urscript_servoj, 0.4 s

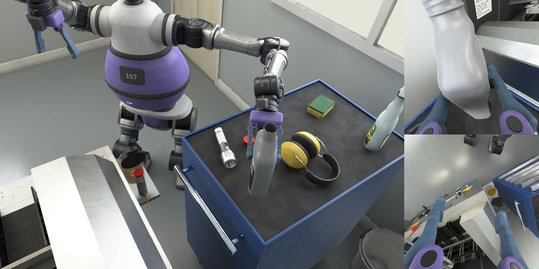R joints 132 8 -100 59 -52 108 -126, 485 -52 1259, 0 0 -100, 0 100 0, 100. L joints 86 82 -74 87 71 -36 -161, 622 598 1124, 92 10 -37, 11 -99 0, 55. Torso joints 199. Camera 1166 556 1746, -67 -16 -72, -24 97 1
servoj([2.3096, 0.1400, -1.7376, 1.0377, -0.9012, 1.8872, -2.1958]) # right
rq_move(0) # right
servoj([1.5016, 1.4303, -1.2931, 1.5198, 1.2393, -0.6216, -2.8164]) # left
rq_move(114) # left
set_torso([0.199])

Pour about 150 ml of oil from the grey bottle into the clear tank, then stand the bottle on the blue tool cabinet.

servoj([2.3128, 0.1393, -1.7361, 1.0321, -0.8995, 1.8933, -2.1985]) # right
servoj([1.4996, 1.3806, -1.4012, 1.3554, 1.2608, -0.4861, -2.8528]) # left
rq_move(137) # left
set_torso([0.197])
